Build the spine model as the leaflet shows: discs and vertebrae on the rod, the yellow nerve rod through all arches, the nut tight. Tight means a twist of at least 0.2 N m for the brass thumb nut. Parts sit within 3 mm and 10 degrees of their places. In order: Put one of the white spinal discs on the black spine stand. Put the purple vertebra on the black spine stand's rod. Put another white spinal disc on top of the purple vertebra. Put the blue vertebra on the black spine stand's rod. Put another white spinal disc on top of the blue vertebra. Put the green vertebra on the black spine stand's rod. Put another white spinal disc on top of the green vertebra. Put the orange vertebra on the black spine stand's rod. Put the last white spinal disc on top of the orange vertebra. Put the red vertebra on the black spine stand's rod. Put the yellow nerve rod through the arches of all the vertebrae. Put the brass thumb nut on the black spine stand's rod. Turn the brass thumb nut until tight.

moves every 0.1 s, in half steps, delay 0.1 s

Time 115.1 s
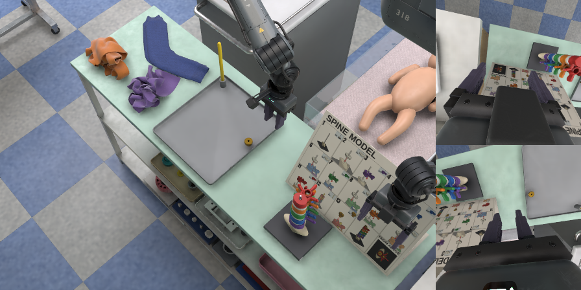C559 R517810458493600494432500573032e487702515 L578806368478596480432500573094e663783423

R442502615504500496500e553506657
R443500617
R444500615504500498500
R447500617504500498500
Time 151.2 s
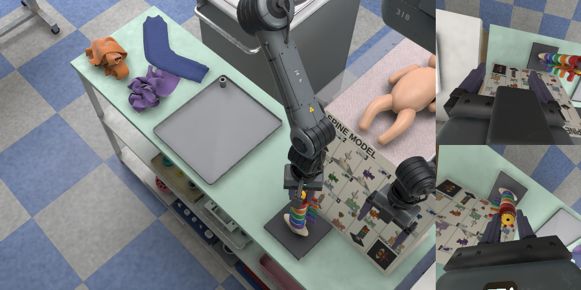C559 R533813397500600500400500499035e511692447 L578806368478596480432500573094e663782423

R500500500500382500500e500500500
R500500500500382500500e500498500
R500500500500384500500e500498500
R500500500500384498500e494502504
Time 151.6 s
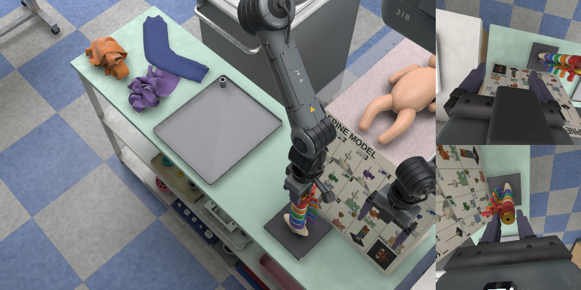C559 R533813397500600500438500422035e512692447 L578806368478596480432500573094e663783423

R500500500500382498500
R500500500500382500500
R500500500500410500481
R500500500500458500500
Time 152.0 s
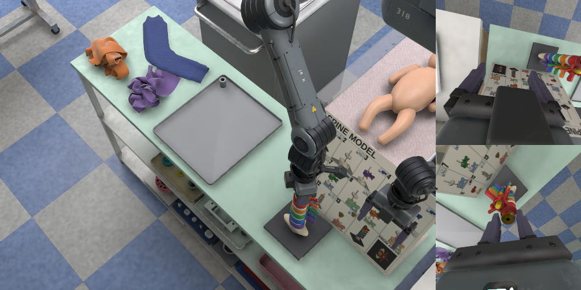C559 R534813397500600500519500402035e513689445 L578806368478596480432500573094e664782423

hold
hold
R500500500500500500500
hold
R500500500500526500500e487514511
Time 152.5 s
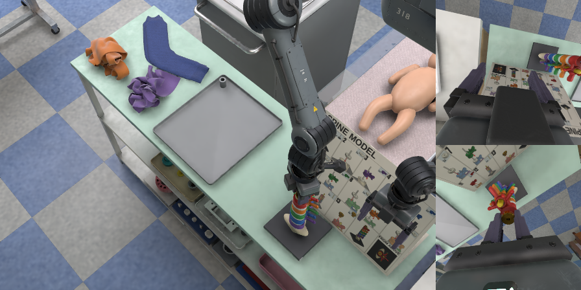C559 R533813397500600500530500404027e515688444 L578806368478596480432500573094e664782423

R500500500500574500500e467540526
R500500500500608500500
R500500500500616500500
R500500500500616500500
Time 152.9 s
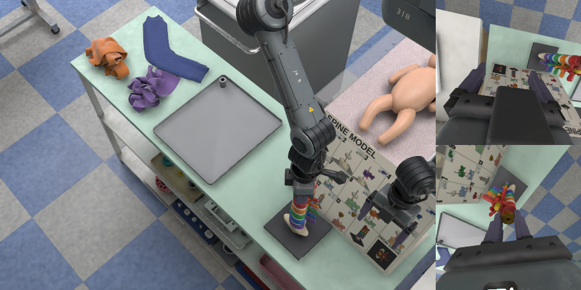C559 R533813397500600500482500402027e510694448 L578806368478596480432500573094e663782423

R500500498500618500500
R500500498500618500500
R500500498498616500500
R500500498498616500500
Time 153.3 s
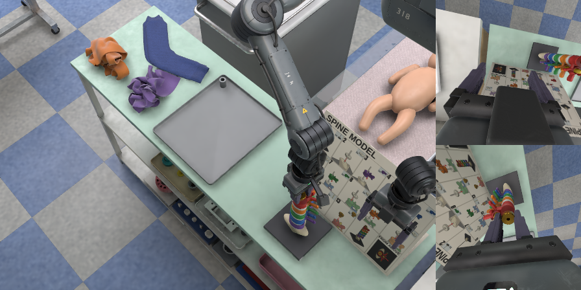C559 R533813398500600501412500452027e506703452 L578806368478596480432500573094e664782423

R500500498500616500500
R498500498500618500500e496524508
R498500498500618500500
R498500498500618500500
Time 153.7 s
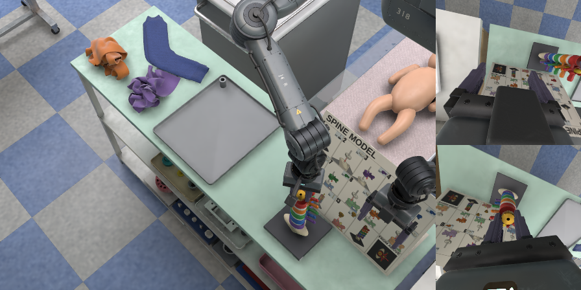C559 R534813398500600500407500538027e505710456 L579806368479596480432500573094e664782423

R498500498500618500500e498524508
R498500498500616502500
R498500498500616502500e500522508
R496500498500618500500e500506502
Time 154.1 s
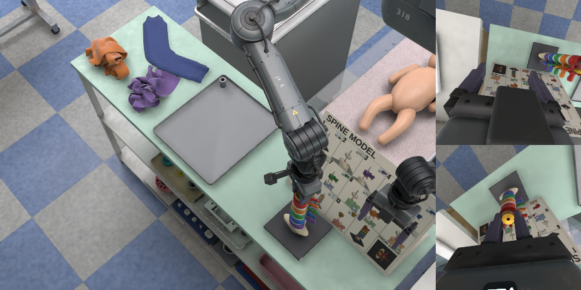C559 R534813397500600500482500598027e504717458 L579806368479596480432500573094e663782423

R496500500500618500500e500500500
R496500500500616500500e500498498
R498500500502616500500e500500500
R498500500502618500500e500498500
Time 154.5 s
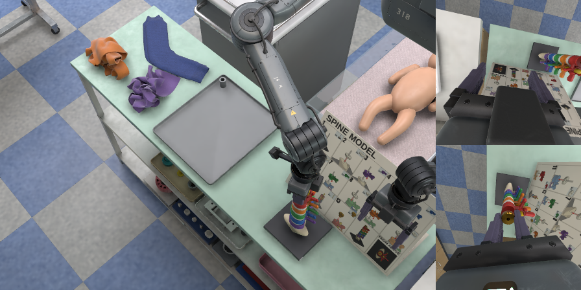C559 R534813397501600500556500583027e504717458 L579806368479596480432500573094e663782423

R498500500502618500500e500496500
R498500500502616500500e500496500
R498500502502616500500e500498500
R498500502500590500500e500496498
